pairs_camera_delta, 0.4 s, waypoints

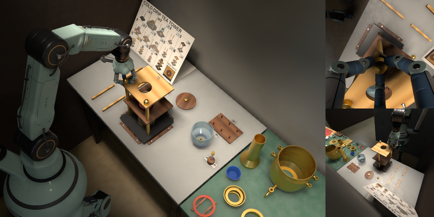R -168 -127 1561, 0 56 83, 71 -59 39, 20, tips 0 -18 146, 16 8 146, -15 10 146. Base. Camera 2256, 1 -56 -83

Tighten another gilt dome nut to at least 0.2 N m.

position x=+0 y=+0 z=-1 rotation rx=-0.1 ry=+28.4 rz=+42.5 grip=-14 thumb thumb_x=+0 thumb_y=+12 thumb_z=-6 index index_x=-18 index_y=-5 index_z=-9 middle middle_x=+16 middle_y=-12 middle_z=-10 | base forward=+0 left=+0 turn_left=+0.0
